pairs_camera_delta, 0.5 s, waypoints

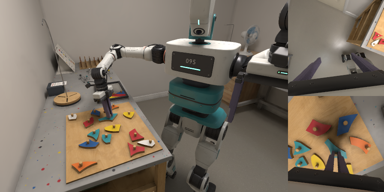R -207 113 956, 15 90 40, 37 -43 82, 13. L 300 79 409, 2 89 46, -78 -28 57, 128. Base. Camera 573, -2 -89 -46

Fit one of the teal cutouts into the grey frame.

R: position x=-1 y=-29 z=-13 rotation rx=+0.0 ry=+0.0 rz=+0.1 grip=-12 | L: position x=+0 y=+0 z=+0 | base forward=+0 left=+0 turn_left=+0.0
